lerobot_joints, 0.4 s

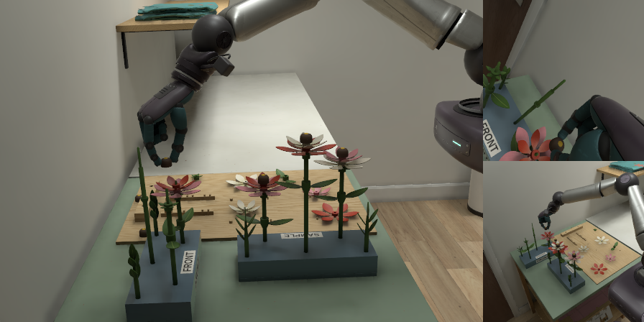R joints 22 60 57 72 -57 36 12, 713 140 214, 1 0 -100, 89 46 0, 7, tips 15 32 124, 15 62 126, 6 45 64, -10 41 58, -22 41 52. Torso joints 711. Base. Camera 572 1075 532, 0 -94 -33, -100 1 -4
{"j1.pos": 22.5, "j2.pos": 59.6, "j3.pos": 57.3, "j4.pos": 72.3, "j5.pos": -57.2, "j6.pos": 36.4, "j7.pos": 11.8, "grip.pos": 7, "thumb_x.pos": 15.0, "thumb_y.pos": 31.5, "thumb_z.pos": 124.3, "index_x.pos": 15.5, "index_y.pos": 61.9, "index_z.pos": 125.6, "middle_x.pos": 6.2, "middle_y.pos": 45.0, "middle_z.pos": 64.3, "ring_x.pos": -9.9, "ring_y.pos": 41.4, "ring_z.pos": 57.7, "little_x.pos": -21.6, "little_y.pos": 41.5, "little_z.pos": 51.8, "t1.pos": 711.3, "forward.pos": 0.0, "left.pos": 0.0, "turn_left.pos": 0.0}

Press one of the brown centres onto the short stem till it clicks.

{"j1.pos": 22.4, "j2.pos": 60.2, "j3.pos": 56.5, "j4.pos": 73.9, "j5.pos": -58.8, "j6.pos": 34.4, "j7.pos": 13.5, "grip.pos": 0, "thumb_x.pos": 15.4, "thumb_y.pos": 38.7, "thumb_z.pos": 122.4, "index_x.pos": 16.5, "index_y.pos": 54.4, "index_z.pos": 123.5, "middle_x.pos": 6.1, "middle_y.pos": 44.4, "middle_z.pos": 64.6, "ring_x.pos": -10.0, "ring_y.pos": 41.6, "ring_z.pos": 57.6, "little_x.pos": -21.3, "little_y.pos": 41.5, "little_z.pos": 51.6, "t1.pos": 711.7, "forward.pos": 0.0, "left.pos": 0.0, "turn_left.pos": 0.0}
